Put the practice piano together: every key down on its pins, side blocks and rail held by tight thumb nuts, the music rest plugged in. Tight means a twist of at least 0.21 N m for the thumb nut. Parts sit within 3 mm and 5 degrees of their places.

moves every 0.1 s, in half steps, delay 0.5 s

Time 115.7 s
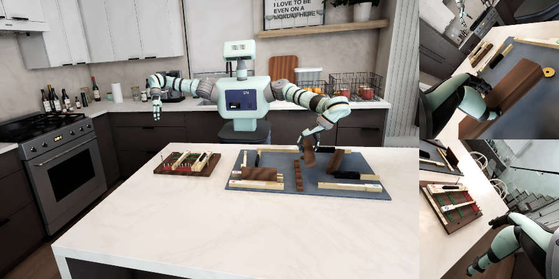C519 R423585600500600500497500400080t513490603i520589604m505590605e415549696 L589607509501600500597499474031t513482604i520439605m506438605e625576570

L406496535
L406496535
L404496536
L406496535
L408496536
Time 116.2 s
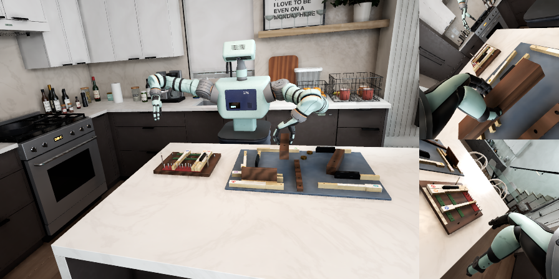C519 R423585600500600500497500400080t513490603i520589604m505590605e415549696 L564603517501600500597499474031t513482604i520439605m506438605e621578568

L407496537
L406498535
L408496535
L408496535
L408496535498498501500
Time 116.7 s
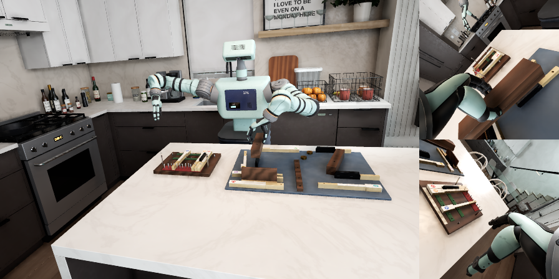C519 R423585600500600500497500400080t513490603i520589604m505590605e415549696 L538603527501600500597499474031t513482604i520439605m506438605e608579566

L412496533
L418496532
L429496527
L443498520
L463502515
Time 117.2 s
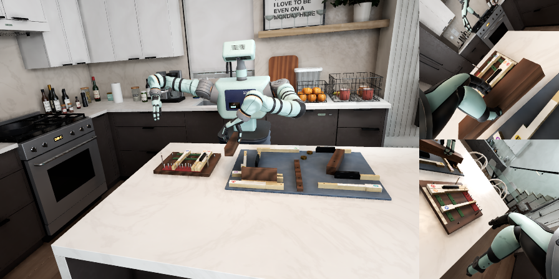C519 R423585600500600500497500400080t513490603i520589604m505590605e415549696 L512603536501600500597499474031t513482604i520439605m506438605e590578565

L480508510
L491506507
hold
hold
hold
